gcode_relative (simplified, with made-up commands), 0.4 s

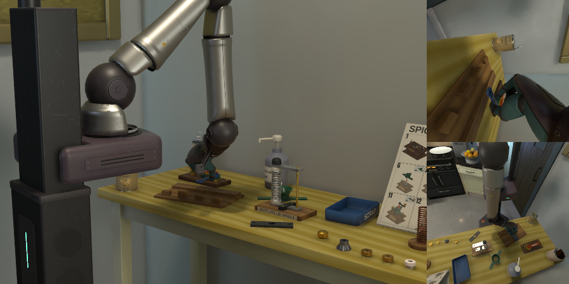R 417 101 831, 59 27 -76, -34 94 7, 3, tips 15 33 124, 16 58 126, 7 44 67, -10 41 59, -21 40 53. Base. Camera -663 -1308 1281, 60 77 -19, 79 -62 0

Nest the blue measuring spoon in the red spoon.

G91 G1 X15.0 Y23.7 Z9.7 A0.0 B0.1 C-16.7 S0.0
M100 (middle) 0.0 0.6 -1.5
M100 (ring) -0.1 1.2 -1.0
M100 (little) -0.6 1.1 -1.3
